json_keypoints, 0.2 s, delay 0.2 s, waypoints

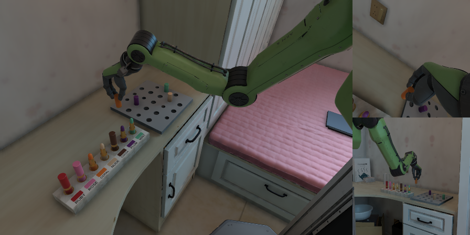R 608 -299 147, 0 0 -100, 91 -42 0, 11, tips 15 34 124, 24 60 125, 5 60 124, -10 42 57. Camera 370 276 601, 5 -74 -67, -99 -12 6
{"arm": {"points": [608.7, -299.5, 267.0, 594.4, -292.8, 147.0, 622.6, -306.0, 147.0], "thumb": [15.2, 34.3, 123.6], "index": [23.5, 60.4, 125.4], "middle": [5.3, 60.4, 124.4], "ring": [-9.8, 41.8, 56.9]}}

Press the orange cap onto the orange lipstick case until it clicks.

{"arm": {"points": [628.3, -126.3, 267.0, 618.1, -126.4, 147.0, 638.0, -124.8, 147.0], "thumb": [17.0, 52.1, 117.1], "index": [21.8, 50.7, 122.2], "middle": [5.3, 52.0, 120.9], "ring": [-9.7, 41.6, 57.0]}}
